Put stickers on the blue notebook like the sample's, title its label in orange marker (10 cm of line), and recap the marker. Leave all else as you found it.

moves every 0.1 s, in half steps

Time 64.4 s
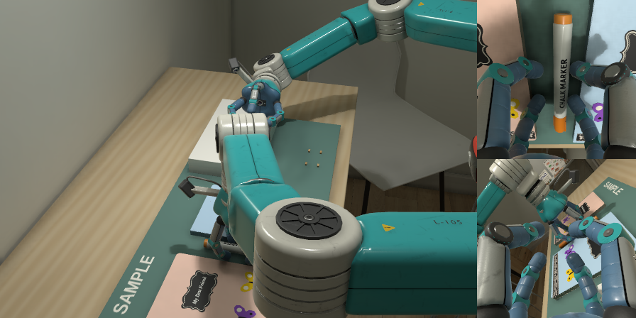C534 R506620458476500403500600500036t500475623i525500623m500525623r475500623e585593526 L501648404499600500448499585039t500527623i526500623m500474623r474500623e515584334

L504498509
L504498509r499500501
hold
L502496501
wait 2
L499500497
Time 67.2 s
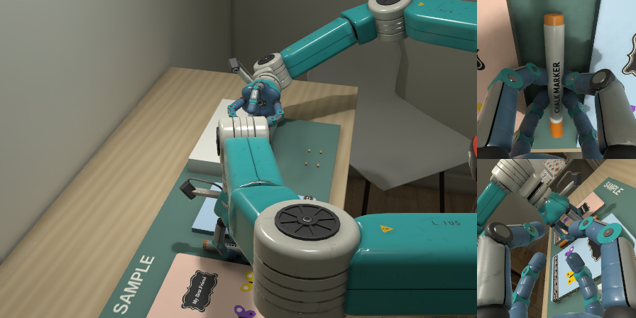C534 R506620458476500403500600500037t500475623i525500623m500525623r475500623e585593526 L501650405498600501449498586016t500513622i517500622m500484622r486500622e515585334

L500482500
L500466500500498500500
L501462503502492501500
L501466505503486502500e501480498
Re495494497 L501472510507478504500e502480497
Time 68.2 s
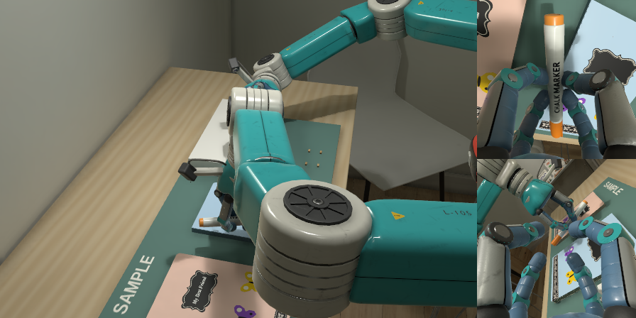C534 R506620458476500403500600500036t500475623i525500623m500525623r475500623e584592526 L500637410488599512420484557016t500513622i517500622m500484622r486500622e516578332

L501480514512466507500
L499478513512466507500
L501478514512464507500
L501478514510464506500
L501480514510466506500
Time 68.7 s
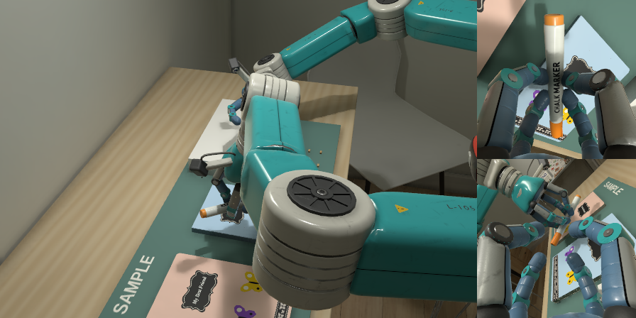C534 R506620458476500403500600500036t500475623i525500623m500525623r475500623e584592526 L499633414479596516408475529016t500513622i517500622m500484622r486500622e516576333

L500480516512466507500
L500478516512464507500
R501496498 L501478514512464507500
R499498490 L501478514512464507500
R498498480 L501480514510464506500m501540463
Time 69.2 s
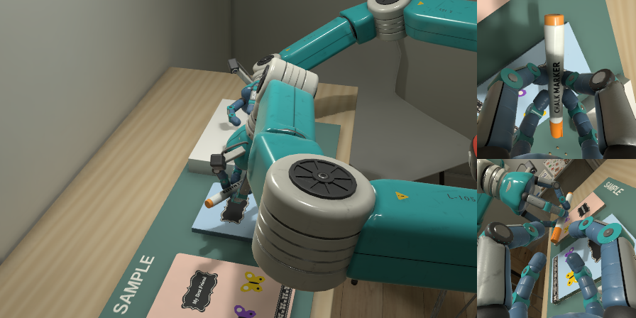C534 R506621457476500403500600500036t500475623i525500623m500525623r475500623e584592525 L498627419465592518406467491016t500513622i517500622m500484622r486500622e516574336

R497498477 L501480514510466506500m501540463
R496498479 L498478515512466507500m501540463
R497498477 L499478513512464507500m501540463
R496498479 L501480514512464507500t501471477m501540463e503488523
R498498487 L500480516512464507500m501540463e504488525
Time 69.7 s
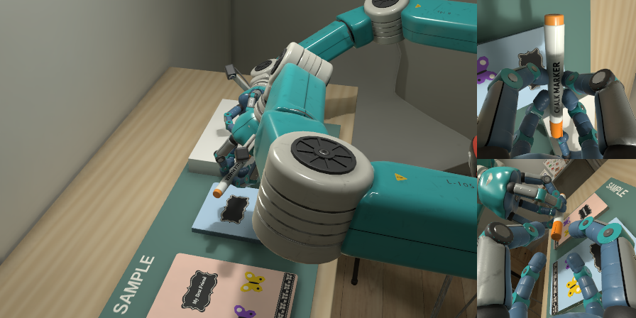C534 R505621452476500403500600500036t500475623i525500623m500525623r475500623e582593523 L498623422455588515415464460016t500513622i517500622m500484622r486500622e516572342

L501480514510468506500m501540463e504490525
L502486508507480504500m501540463
Lm502540463
Lm502540463
Lt501471477m502540463
R501498494 Lt501471477i460499463m502540463
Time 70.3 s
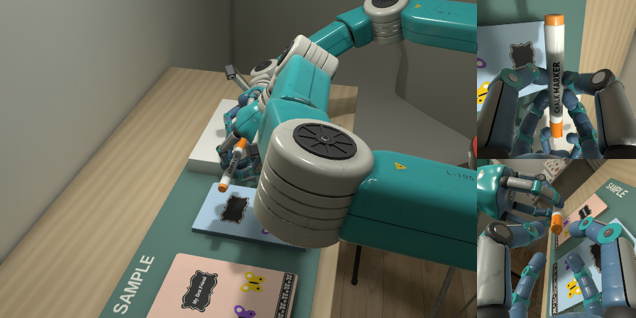C534 R504621451476500403500600500036t500475623i525500623m500525623r475500623e582593523 L498620424451586513424464446016t500513622i517500622m500484622r486500622e517570345

R494498466 Lt501471477m502540463
R489498440 Lt501471477m502540463
R488498442 Lt501471477m502540463
R493498461 Lt501471477m502540463r538499464
R497496482 L502496501t501471477m502540463r538499464
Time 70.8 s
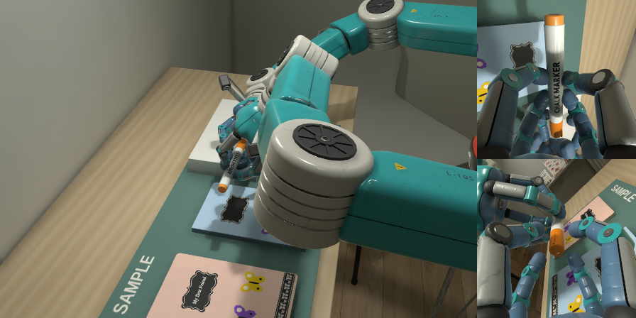C534 R502621440476500403500600500036t500475623i525500623m500525623r475500623e578595518 L498620424451586513424464446016t500513622i517500622m500484622r486500622e517570345

Lt501471477m502540463r538499464
Lt501471477m502540463r538499464
Rt500504500i496500500m500495500r504500500 Lt501471477m502540463r538499464
Ri495500500r505500500 Lt501471477i460499462m502540463r538499464
Rt500505500i495500500m500494500r505500500 Lt501471477i460499462m502540463r538499464
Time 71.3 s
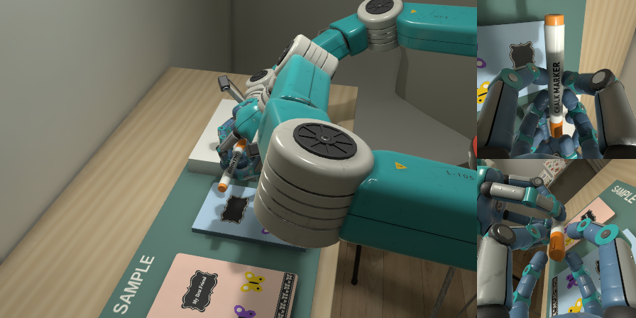C534 R502621440476500403500600500031t500478623i523500623m500522623r478500623e577595517 L497620424451586513424464446016t500513622i517500622m500484622r486500622e517570345

Rt500505500i495500500m500494500r505500500 Lt501471477i460499462m502540463r538499464
Rt500505500i495500500m500494500r505500500 Lt501471477i460499462m502540463r538499464
Rt500505500i495500500m500494500r505500500 Lt501471477i460499462m502540463r538499464
Rt500505500i495500500m500494500r506500500 Lt501471477i460499462m502540463r538499464
Rt500505500i495500500m500494500r506500500 Lt501471477i460499462m502540463r538499464
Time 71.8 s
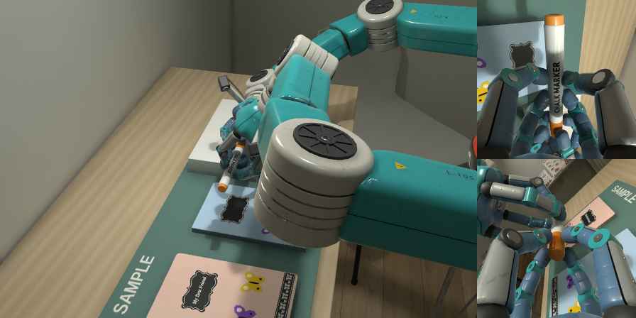C534 R502621440476500403500600500016t500486623i516500623m500514624r485500624e577595518 L497620424451586513424464446016t500513622i517500622m500484622r486500622e517570346

Rt500505500i495500500m500494499r506500500 Lt501471477i460499462m502540463r538499464
Rt500499500i494500500m500499499r506500500 Lt501471477i460499462m502540462r538499464
Rt500499499i499500499r506500499 Lt501471477i460499462m502540462r538499464
Rt500514492i480500488m500478487r519500488 Lt501471477i460499462m502540463r538499464
Rt500527482i465500471m500463471r534500470 Lt501471477i460499462m502540463r538499464
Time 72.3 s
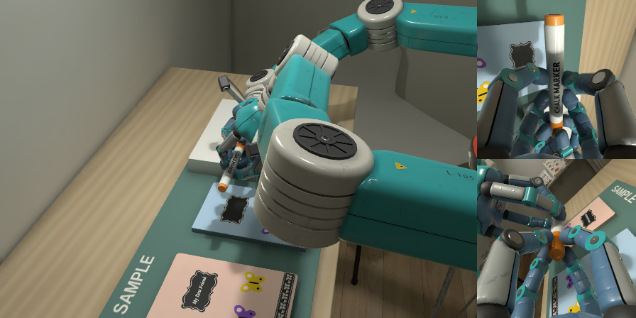C534 R502621440476500403500600500013t500486623i514500624m500513623r489500624e577595518 L497620424451586513424464446016t500513622i517500622m500484622r486500622e517570345

Rt500530478i461500463m500459463r538500462 Lt501471477i460499462m502540463r538499464
Rt500524483i466500472m500465472r533500471 Lt501471477i460499462m502540462r538499464
Rt500527480i465500469m500464468r537500465 Lt501471477i460499462m502540463r538499464
Rt500530476i463500465m500463464r539500460 Lt501471477i460499462m502540463r538499464
Rt500533473i460500460m500460459r541500455 Lt501471477i460499463m502540464
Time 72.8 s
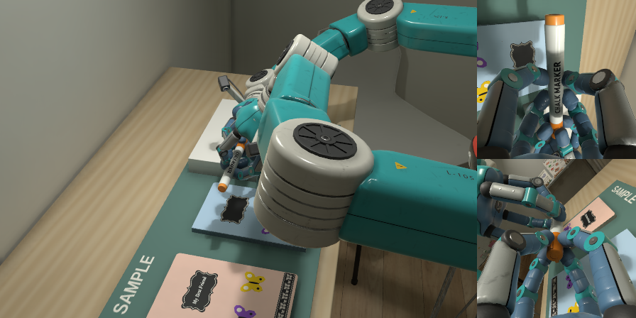C534 R502621440476500403500600500008t500488623i511500622m500509622r490500623e577595517 L498620424451586513423465446016t500514622i516500621m500484621r486500622e517570346

Lt501471477i460499463m502540464
Lt501471477i460499463m502540464
R504498505501500498500i461500461m500461460 Lt501471477i460499463m502540464
R506498510e502488504 Lt501471477i460499463m502540464
R505496515e503490506 Lt501471477i460499462m502540463r538499464
R505496515 Lt501471477i460499463m502540464r538499465
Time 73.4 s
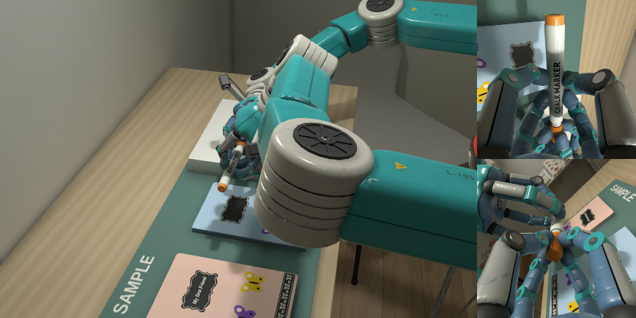C534 R502621441476501403500600501008t500487623i511500622m500509622r490500623e578593518 L497620424451586513424464446016t500514622i516500621m500484621r486500622e517570345

R509498524 Lt501471477i460499463m502540464r538499465
R512496535 Lt501471477m503540463r538499464
R515496546 Lt501471477i460499462m503540463r538499464
R514496548t500533472i461499461m499462461r541499455 L501498498499500502500t501471477i460499463m503540464
R509496533 L497504498490510508500t501471477i460499463m503540464r538499465
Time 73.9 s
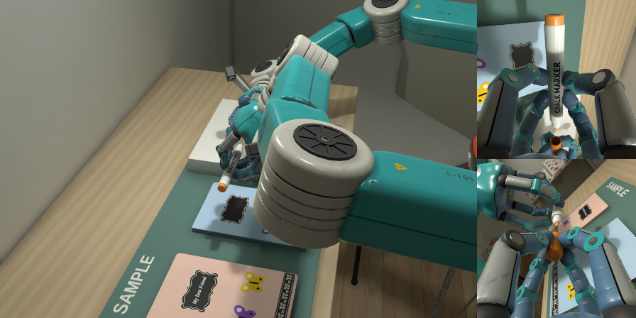C534 R504621450476501403500600501008t500487623i511500622m500509622r490500623e582593523 L497620424451586513424464446016t500514622i516500621m500484621r486500622e517570345

Ri461499462m499462461r541499455 L494508499484520516500t501471477i460499463m503540464r538499465
Ri461499462m499462461r541499455 L492510498480524518500t501471477i460499463m503540464r538499465
Ri461499462m499462461r541499455 L492512498480524518500t501471477i460499463m503540464r538499465
Rt499533471i461499462m499462461r541499455 L492512498479526520500t501471477i460499463m503540464r538499465
Ri461498462m499462461r541499455 L492510498479526520500t501471477i460499463m503540464r538499465
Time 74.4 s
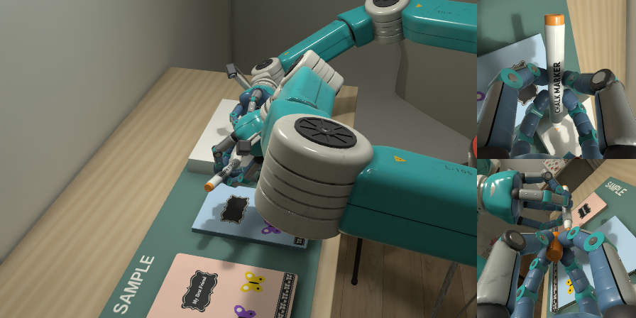C534 R505621453476501403500600501008t500488623i511500622m500509622r490500623e582593524 L494624424439579509423444471016t500514622i516500621m500484621r486500622e517570348

Ri461498462m499462461r541499455 L490510497480524518500t501471477i460499463m503540464r538499465
Rt499533471i461498462m499462461r541498455 L490512497480524518500t501471477m503540464r538499465
Rt499533471i461498462m498462461r541498455 L491512495479526520500t501471477m503540464r538499465
Rt499533471i461498462m498462461r541498455 L493512496479526520500t501471477m503540464r538499465
Rt499533471i461498463m498462462r541498455 L490512497480524518500t501471477m503540464r538499465e503490506
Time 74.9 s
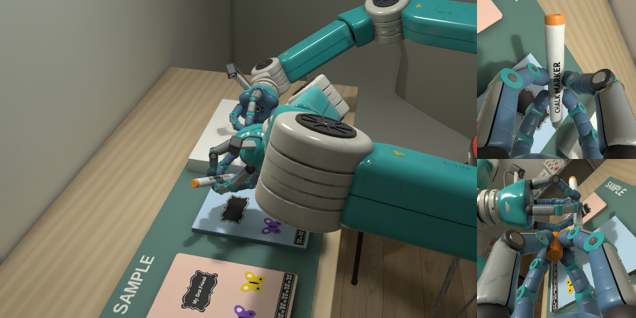C534 R505621453476501403500600501008t500488623i511500622m500509622r490500623e582593524 L491627423428569510431428502016t500514622i516500621m500484621r486500622e518570349

Rt499533471i461498463m498462462r541498455 L490512497480524518500t501471477m503540464r538499465e503490506
Rt499533471i461498463m498462462r541498455 L490510497479524520500t501471477i460499462m503540464r538499464e501496505
Ri461498463m498462462r541498455 L493512496479524520500t501471477i460499462m503540464r538499464e499504502
Rt499533470i462498463m498462462r541498454 L493512496480524518500t501471477m503540464r538499465e499504502
Rt499533470i462498463m498462462r541498454 L490512497478526517500t501471477m503540464r538499465
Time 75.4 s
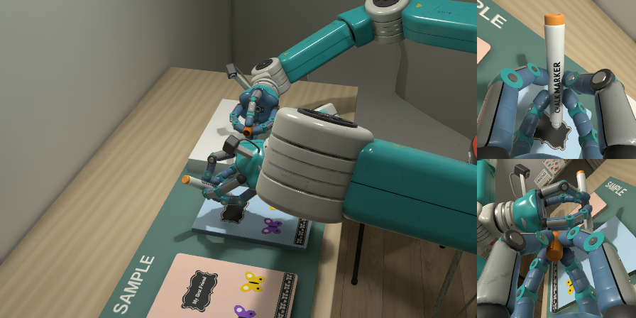C534 R505621453476501403500600501008t500488623i511500622m500509622r490500623e582593524 L488631422420558514447420528016t500514622i516500621m500484621r486500622e518569350

Rt499533470i462498463m498462462r541498454 L490510497479526520500t501471477m503540464r538499465
Rt499533470i462498463m498462462r541498454 L491512495480522518500t501471477m503540464r538499465
Rt499533470i462498463m498462462r541498454 L495506497489514510500t501471477i460499462m503540464r538499464
Rt499533470i462497463m498462462r541498453 Lt501471477i460499462m503540464r538499464
Rt499533470i462497463m498462462r541498453 Lt501471477i460499462m503540464
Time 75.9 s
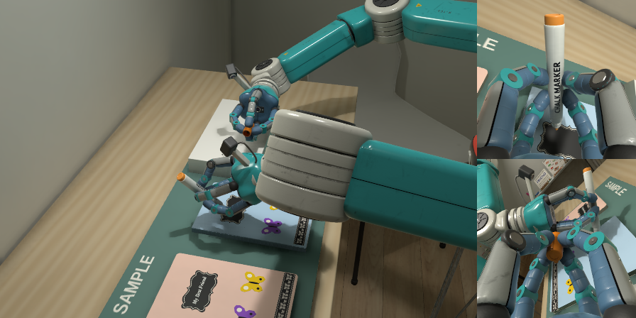C534 R505621453476501403501600501008t500488622i511500622m500509622r490500623e582593524 L486633422416550521464420549016t500514622i516500621m500484621r486500622e518569350

Rt499533470i462497464m498462463r541498454 Lt501471477i460499462m503540464r538499465
Rt499533470i462497464m498462463r541498454 Lt501471477i460499462m503540464r538499465
Rt499534470i462497464m498462463r541498454 L501504498t501471477i460499462m503540464r538499465
Rt499534470i462497464m498462463r541498454 L501510498499500502500t501471477i460499462m503540464r538499465
Rt499534470i462497464m498462463r541498454 L503512499t501471477i460499462m503540464r538499465
Rt499534470i462497465m498462463r541498454 L503510499t501471477i460499462m503540464r538499465
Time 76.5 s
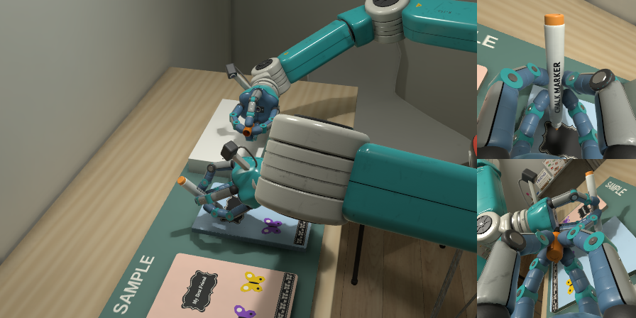C534 R505621453476501403500600501008t500488622i511500622m500509622r490500623e582593524 L486636422416550521465420549016t500514622i516500621m500484621r486500622e518570351

Rt499534470i462497465m498462463r541498454 L506504497t501471477i460499462m503540464r538499465
Rt499534469i462497464m498462463r541498453 L512500495t501471477i460499462m503540464r538499465
Rt499534469i462497464m498462463r541498453 L516498496t501471477i460499462m503540464r538499465
Rt499534470i462497465m498462464r541498454 L516498496t501471477i460499462m503540464r538499465e502492504
Rt499534469i462497465m498462463r541498454 L516498496t501471477i460499462m503540464r538499465
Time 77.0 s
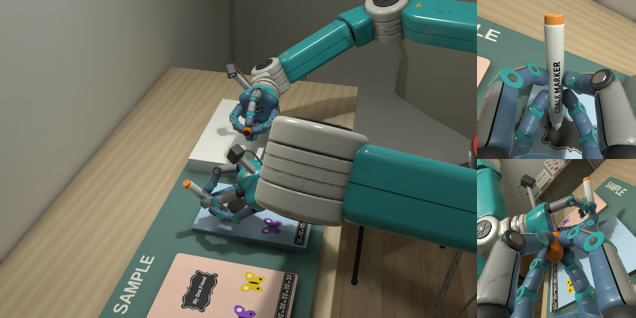C534 R505621453476501403500600501008t500488622i511500622m500509622r490500623e582593524 L488636421416550521465420549016t500514622i516500621m500484621r486500622e518570351

Rt499534469i462497465m498462463r541498454 L515498497t501471477i460499462m503540464r538499465
Rt499534469i462497465m498462463r541498453 Lt501471477i460499462m503540464r538499465
Rt499534469i462497465m497462463r541498453 L504500500t501471477i460499462m503540464r538499465
Rt499534469i462497465m497462464r541497454 L504500505t501471477i460499462m503540464r538499465
Rt499534469i462497466m497463464r541497454 L505498507t501471477i460499462m503540464r538499465
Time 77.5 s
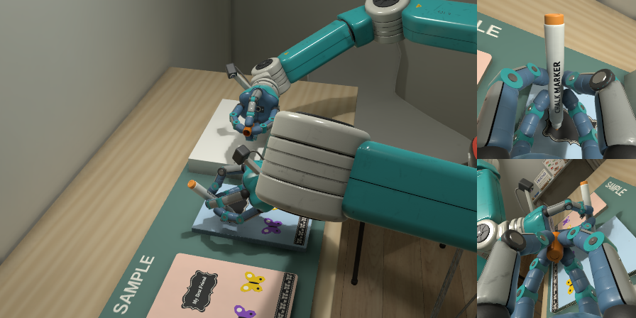C534 R505621453476501403500600501008t500488622i511500622m500509622r490500623e582593524 L490637421416550521465420549016t500514622i516500621m500484621r486500622e518570352

Rt499534469i462497466m497463464r541497454 L506498510t501471477i460499462m503540464r538499465
Rt499534469i462497466m497463464r541497453 L505496512t501471477i460499462m503540464r538499465
Rt499534469i462496465m497463464r541497453 L502490508t501471477i460499462m503540464r538499465
Rt499534469i462496466m497463464r541497453 L500482504t501471477i460499462m503540465r538499465
Rt499534469i462496466m497463465r541497454 L492482507t501471477i460499462m503540464r538499465
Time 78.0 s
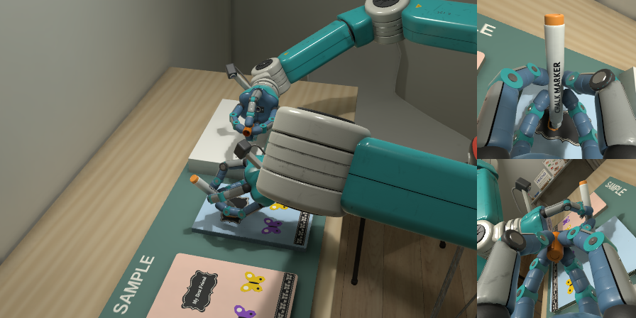C534 R505621453476501403500600501008t500488622i511500622m500509622r490500623e582593524 L491635423416550521465420549016t500514622i516500621m500484621r486500622e518570353

Rt499534469i463496466m497463465r541497454 L485488510t501471477i460499462m503540464r538499465
Rt499534469i463496466m497463465r541497454 L488494509t501471477i460499462m503540464r538499465
Rt499534468i463496466m497463464r541497453 Lt501471477i460499462m503540464r538499465
Rt499534468i463496466m497463464r541497453 Lt501471477i460499462m503540464r538499465
Rt499534468i463496466m497463464r541497453 Lt501471477i460499462m503540464r538499465
Rt499534469i463496467m497463465r541497454 L502498501t501471477i460499462m503540464r538499465
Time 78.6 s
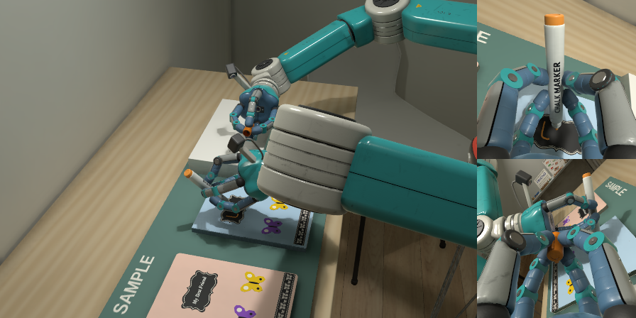C534 R505621453476501403500600501008t500488622i511500622m500509622r490500623e582593524 L488634425416550521465420549016t500514622i516500621m500484621r486500622e518570354

Rt499534468i463496466m497463465r541497454 L498502508t501471477i460499462m503540465r538499465
Rt499534469i463496467m497463465r541497454 L493504512t501471477i460499462m503540465r538499465
Rt499534469i463496467m497463465r541497454 L494508510t501471477i460499462m503540465r537499465
Rt499534468i463496466m497463465r541497453 L501510503t501471477i460499462m503540464r537499465
Rt499534468i463496466m497463465r541497453 L503506495t501471477i460499462m504540464r537499465
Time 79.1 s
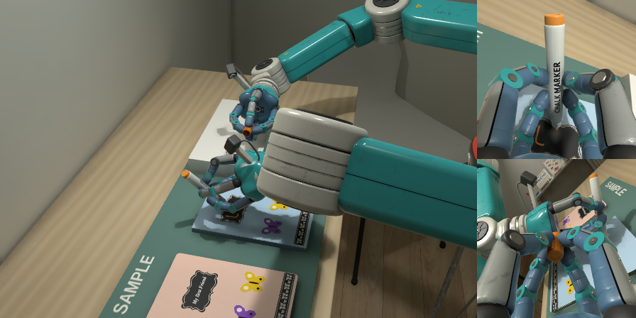C534 R505621453476501403500600501008t500488622i511500622m500509622r490500623e582593524 L487636427416550521465420549016t500514622i516500621m500484621r486500622e518572356

Rt499534468i463496467m497463465r541497454 L503500488t501471477i460499462m504540465r537499465
Rt499534468i463496467m497463465r541497454 L505498487t501471477i460499462m504540465r537499465
Rt499534468i463496467m497463465r541497454 L509498489t501471477i460499462m504540465r537499465
Rt499534468i463496467m497463465r541497453 L514498492t501471477i460499462m504540465r538499465
Rt499534468i463496467m497463465r541497453 L517498494t501471477i460499462m504540465r537499465
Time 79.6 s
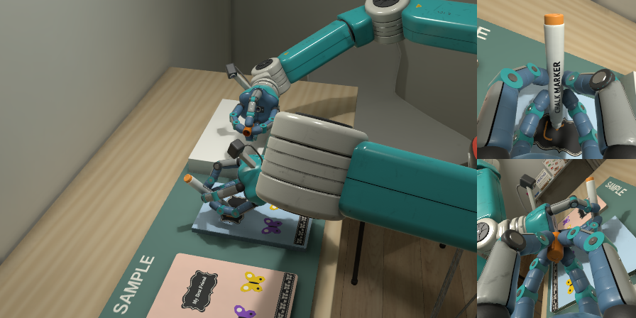C534 R505621453476501403500600501008t500488622i511500622m500509622r490500623e582593524 L488636425416550521465420549016t500514622i516500621m500484621r486500622e518572354

Rt499534468i463496468m497463466r541497454 L516498500t501471477i460499462m504540465r537499465
Rt499534468i463496468m497463466r541497454 L516498505t501471477i460499462m504540465r537499465e503494511
Rt499534468i463496468m497463466r541497454 L511498509t501471477i460499462m504540465r537499465
Rt499534468i463496467m497463465r541497454 L507498511t501471477i460499462m504540465r537499465
Rt499534468i463495467m497463465r541497454 L500500512t501471477i460499462m504540465r537499465
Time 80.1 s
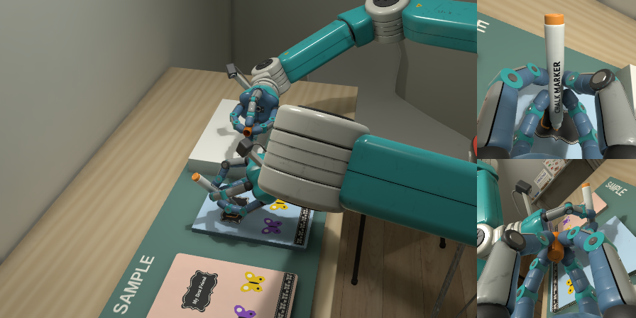C534 R505621453476501403500600501008t500488622i511500622m500509622r490500623e582593524 L492636426416550521465420549016t500514622i516500621m500484621r486500622e519571356

Rt499534468i463495467m496463465r541497454 L496498511t501471477i460499462m504540465r537499466
Rt499534468i463495468m496463466r541497454 L490498508t501471477i460499462m504540465r537499466
Rt499534468i463495468m496463466r541497454 L487498506t501471477i460499462m504540465r537499466
Rt499534468i463495468m496463466r541497454 L486498501t501471477i460499462m504540465r537499466
Rt499534468i463495468m496463466r541497454 L488498497t501471477i460499462m504540465r537499466
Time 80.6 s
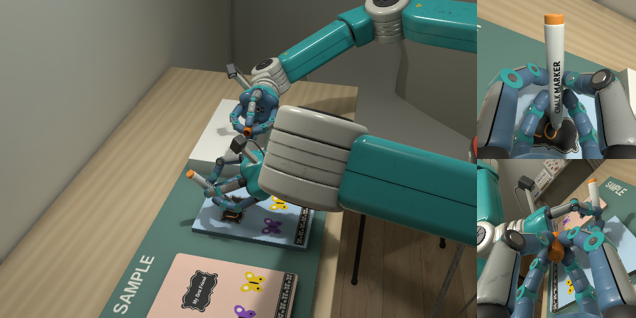C534 R505621453476501403500600501008t500488622i511500622m500509622r490500623e582593524 L489637428416550521465420549016t500514622i516500621m500484621r486500622e519572357

Rt499534468i463495468m496463466r541497454 L490498494t501471477i460499462m504540465r537499466
Rt499534468i463495468m496463466r541497454 L493496492t501471477i460499462m504540465r537499466
Rt499534468i464495468m496463466r541497454 L495488493t501471477i460499462m504540465r537499466
Rt499534468i464495468m496463466r541497454 L500482500t501471477i460499462m504540465r537499466
Rt499534468i464495468m496463466r541497454 L510486522t501471477i460499462m504540465r537499466
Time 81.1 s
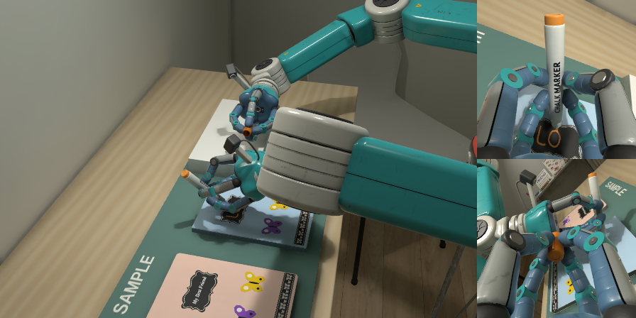C534 R505621453476501403500600501008t500488622i511500622m500509622r490500623e582593524 L487635427416550521465420549016t500514622i516500621m500484622r486500622e518571355

Rt499534468i464495469m496463466r541497454 L517496538t501471477i460499462m504540465r537499466
Rt499534468i464495469m496463466r541496454 L513506529t501471477i460499462m504540465r537499466
Rt499534468i464495469m496463466r541496454 L504510509t501471477i460499462m504540465r537499466
Rt499534468i464495469m496463466r541496454 L499506495t501471477i460499462m504540465r537499466
Rt499534468i464495469m496463466r541496454 L494500490t501471477i460499462m504540465r537499466e500492493
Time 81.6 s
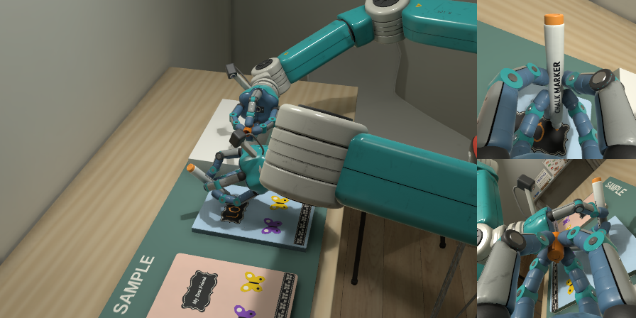C534 R505621453476501403500600501008t500488622i511500622m500509622r490500623e582593524 L489636432416550521465420549016t500514622i516500621m500484621r486500622e519573360

Rt499534468i464495469m496463466r541496454e498498499 L498498487t501471477i460499462m504540465r537499466e499492490
Rt499534467i464495469m496463466r541496454 L504498486t501471477i460499462m504540465r537499466e497496489
Rt499534467i464495469m496463466r541496454 L510498487t501471477i460499462m504540465r537499466
Rt498534467i464495469m496463466r541496454 L515500490t501471477i460499462m504540465r537499466
Rt498534468i464495469m496463466r541496455 L518498497t501471477i460499462m504540465r537499466
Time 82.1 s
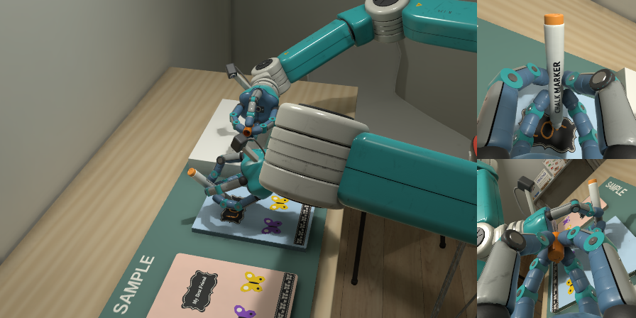C534 R505621453476501403500600501008t500488622i511500622m500509623r490500623e582592523 L490636429416550521465420549016t500514622i516500621m500484621r486500622e519572358

Rt498534468i464495469m496463466r541496455 L518498501t501471477i460499462m504540465r537499466
Rt498534467i464495469m496463465r541496454 L515498506t501471477i460499462m504540465r537499466
Rt498534467i464495469m496463465r541496454 L510498511t501471477i460499462m504540465r537499466
Rt498534467i464495469m496463465r541496454 L504498514t501471477i460499462m504540465r537499466
Rt498534468i464495470m496463466r541496455 L497498512t501471477i460499462m504540465r537499466
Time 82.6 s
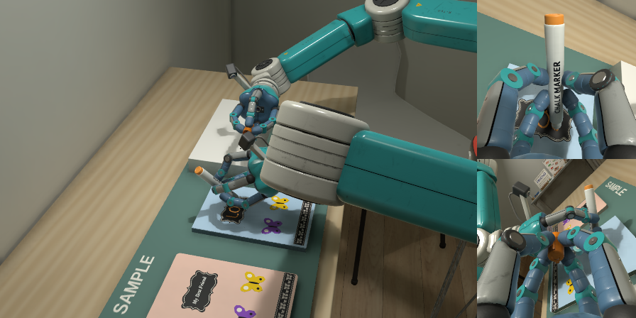C534 R505621453476501403500600501008t500488622i511500622m500509623r490500623e582592523 L493636430416550521465420549016t500514622i516500621m500484621r486500622e520572360

Rt498534468i464495470m496463466r541496455 L492498509t501471477i460499462m504540465r537499466
Rt498534468i464495470m496463466r541496455 L491498504t501471477i460499462m504540465r537499466
Rt498534468i464494470m496463466r541496454 Lt501471477i460499462m504540465r537499466
Rt498534468i464494470m496463466r541496454 L498498496t501471477i460499462m504540465r537499466
Rt498534468i464494470m496463466r541496454 L498498492t501471477i460499462m504540465r537499466
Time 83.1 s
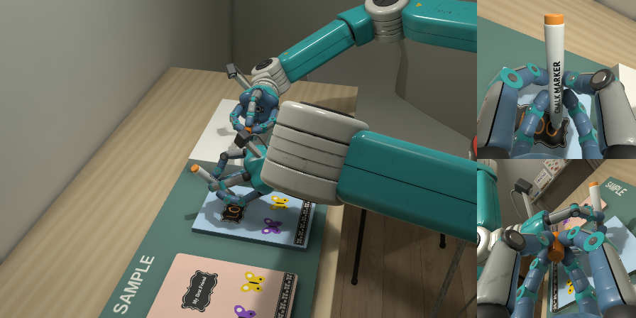C534 R505621453476501403500600501008t500488622i511500623m500510623r490500623e582592523 L491636432416550521465420549016t500514622i516500621m500484621r486500622e520572361

Rt498534467i464494469m496463466r541496454 L497496489t501471477i460499462m504539465r537499466
Rt498534467i464494469m496463466r541496454 L501490491t501471477i460499462m504539465r537499466
Rt498534468i464494470m496463466r541496455 L502482497t502471477i460499462m504540465r537499466
Rt498534468i464494470m495463466r541496455 L502484501t502471477i460499462m504540465r537499466
Rt498534467i464494470m495463466r541496454 Lt502471477i460499462m504540465r537499466
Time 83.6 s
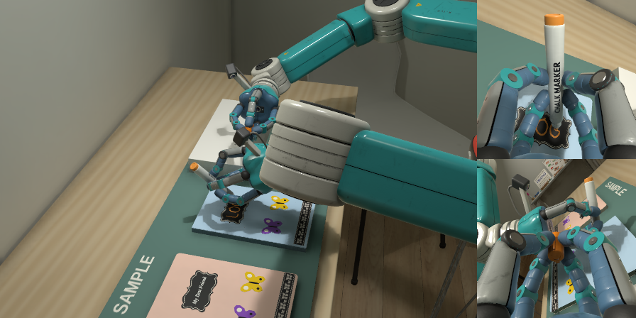C534 R505621453476501403500600501008t500488622i511500623m500510623r490500623e582592523 L491634430416550521465420549016t500514622i516500621m500484622r486500622e519571359

Rt498534467i464494470m495463466r541496454 Lt502471477i460499462m504540465r537499466
Rt498534467i464494470m495463466r541496454 Lt502471477i460499462m504540465r537499466
Rt498534467i464494470m495463466r541496454 L498492499t502471477i460499462m504540465r537499466
Rt498534467i464494470m495463466r541496454 L484476495t502471477i460499462m504540465r537499466
Rt498534467i465494470m495463466r541496454 L472460493t502471477i460499462m504540465r537499466
Rt498534467i465494470m495463466r541496454 L478468494t502471477i460499462m504540465r537499466
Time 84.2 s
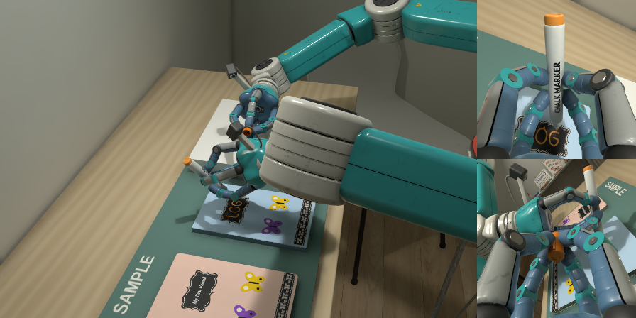C534 R505621453476501403500600501008t500489622i511500623m500510623r490500623e582592523 L487630430416550521465420549016t500514622i516500621m500484622r486500622e519569357

Rt498534467i465494470m495464466r541496454 Lt502471477i460499462m504540465r537499466
Rt498534467i465494470m495464466r541496454 Lt502471477i460499462m504540465r537499466
Rt498534467i465494470m495464466r541496454 Lt502471477i460499462m504540465r537499466
Rt498534467i465494470m495464466r541496454 L503498499501500498500t502471477i460499462m505540465r537499466e502494501
Rt498534467i465494470m495464466r541496454 L508494498510490492500t502471477i460499462m505540465r537499466
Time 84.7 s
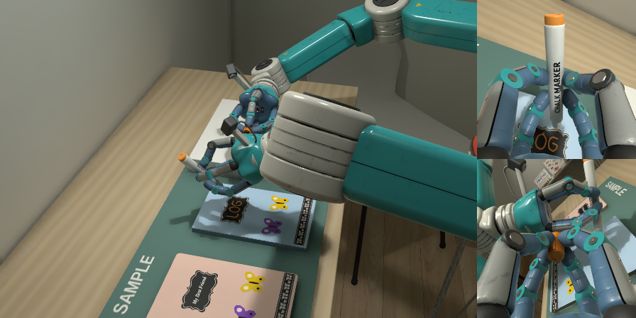C534 R505621453476501403500600501008t500489622i511500623m500510623r490500623e582592523 L486629429416550521464420549016t500514622i516500621m500484622r486500622e519567356

Rt498534467i465494470m495464466r541496454 L511488497516480484500t502471477i460499462m505540465r537499466
Rt498534467i465494470m495464466r541496454 L512486495520476482500t502471477i460499462m505540465r537499466
Rt498534467i465494471m495464466r541496455 L513486494520474482500t502471477m505540465r537499466
Rt498534467i465494471m495464466r541496455 L513486494521474480500t502471477m505540465r537499466
Rt498534467i465494470m495464466r541496454 L512486495521476480500t502471477m505540465r537499466
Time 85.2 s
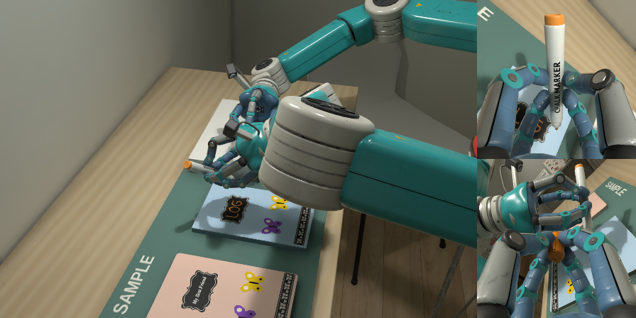C534 R505621453476501403500600501008t500489622i511500623m500510623r490500623e582592524 L489627428422561513443421524016t500514622i516500621m500484622r486500622e519568354

Rt498534467i465494471m495464466r541496454 L512486495520476482500t502471477m505540465r537499466
Rt498534467i465494471m495464466r541496454 L513486494520474482500t502471477m505540465r537499466
Rt498534467i465494471m495464466r541496455 L513488494520474482500t502471477m505540465r537499466
Rt498534467i465494471m495464466r541496455 L513488494520476482500t502471477m505540465r537499466
Rt498534467i465494471m495464466r541496454 L512486495521476480500t502471477m505540465r537499466e498498487
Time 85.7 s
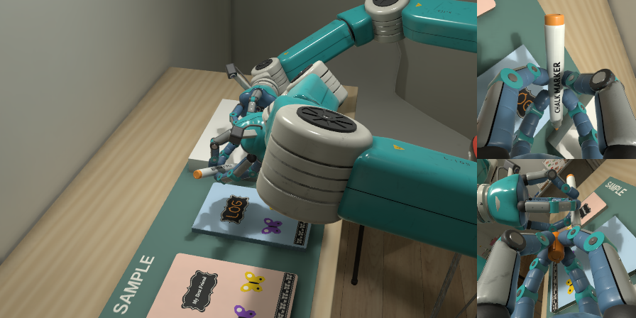C534 R505621453476501403500600501008t500489622i511500623m500510623r490500623e582592524 L493624427432573509427433491016t500514622i516500621m500484622r486500622e518569352

Rt498534467i465494471m495464466r541496454 L512486495521476480500t502471477m505540465r537499466
Rt498534467i465494471m495464466r541496454 L512486495520476482500t502471477m505540465r537499466
R501496498t498534467i465494471m495464466r541496455 L513488494520474482500t502471477i460499461m505540465r537499466
R499496490t498533470i468493475m494466470r539495459 L513488494520474482500t502471477i460499461m505540465r537499466
R498498480t498529476i475492483m493472479r535494468 L513486494520476482500t502471477m505540465r537499466
